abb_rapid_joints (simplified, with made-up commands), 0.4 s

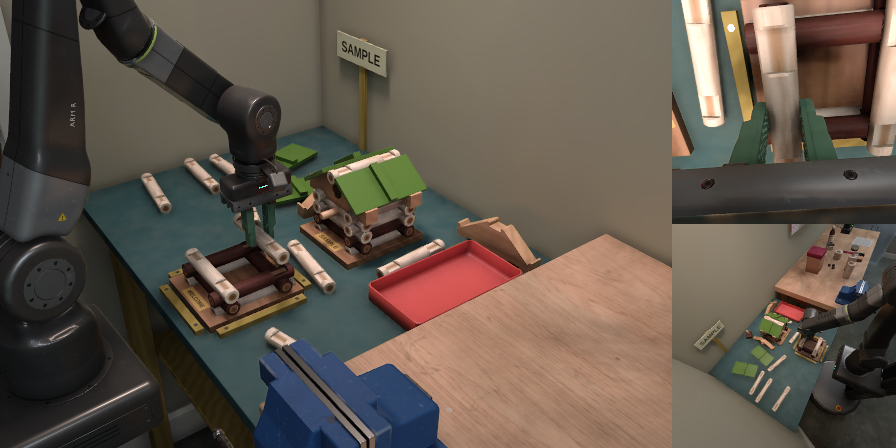R joints -11 26 108 0 46 104, 432 5 91, 0 0 -100, -100 6 0, 25. Torso joints 447. Base. Camera -93 -884 743, 52 67 -52, 79 -62 -1
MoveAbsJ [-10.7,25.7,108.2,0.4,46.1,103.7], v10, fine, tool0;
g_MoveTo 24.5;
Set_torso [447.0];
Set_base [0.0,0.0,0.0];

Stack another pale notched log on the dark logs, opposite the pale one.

MoveAbsJ [-10.2,27.5,108.6,0.0,43.8,103.4], v40, fine, tool0;
g_MoveTo 0.0;
Set_base [0.0,0.1,0.0];
